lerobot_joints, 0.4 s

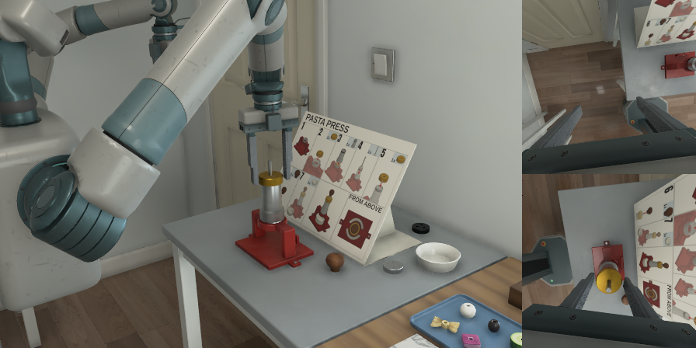R joints 136 0 -136 94 -36 56 161, 574 18 195, 0 0 -100, 97 -26 0, 69. L joints 143 59 -123 101 117 -100 36, 517 425 321, 0 0 -100, 0 -100 0, 128. Torso joints 614. Base. Camera -90 -999 651, 50 80 -35, 84 -54 -4
{"right_j1.pos": 135.6, "right_j2.pos": 0.4, "right_j3.pos": -136.0, "right_j4.pos": 94.0, "right_j5.pos": -36.2, "right_j6.pos": 56.3, "right_j7.pos": 161.2, "right_grip.pos": 54, "left_j1.pos": 143.0, "left_j2.pos": 59.4, "left_j3.pos": -122.9, "left_j4.pos": 101.0, "left_j5.pos": 116.8, "left_j6.pos": -99.6, "left_j7.pos": 36.3, "left_grip.pos": 100, "t1.pos": 613.7, "forward.pos": 0.0, "left.pos": 0.0, "turn_left.pos": 0.0}

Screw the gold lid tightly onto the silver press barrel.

{"right_j1.pos": 132.6, "right_j2.pos": 3.2, "right_j3.pos": -131.1, "right_j4.pos": 94.0, "right_j5.pos": -42.2, "right_j6.pos": 59.4, "right_j7.pos": 142.9, "right_grip.pos": 54, "left_j1.pos": 142.9, "left_j2.pos": 59.4, "left_j3.pos": -122.9, "left_j4.pos": 101.0, "left_j5.pos": 116.9, "left_j6.pos": -99.5, "left_j7.pos": 36.3, "left_grip.pos": 100, "t1.pos": 613.7, "forward.pos": -0.2, "left.pos": -0.1, "turn_left.pos": 0.0}
